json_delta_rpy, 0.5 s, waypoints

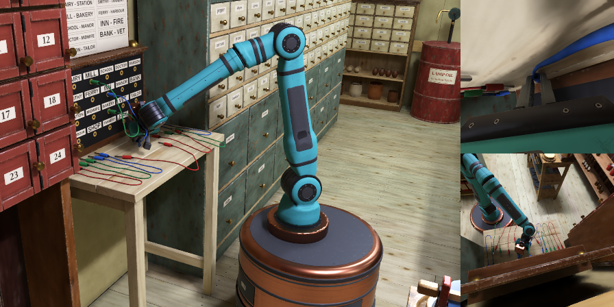R 681 254 16, 62 -44 -64, 58 82 0, 13. Camera -354 1794 678, 35 -86 -36, -92 -39 4

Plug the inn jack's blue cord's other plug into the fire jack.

{"arm": {"position": {"x": -29.1, "y": -15.1, "z": 29.8}, "rotation": {"roll": -0.1, "pitch": 0.1, "yaw": 15.7}, "grip": 0.00}}
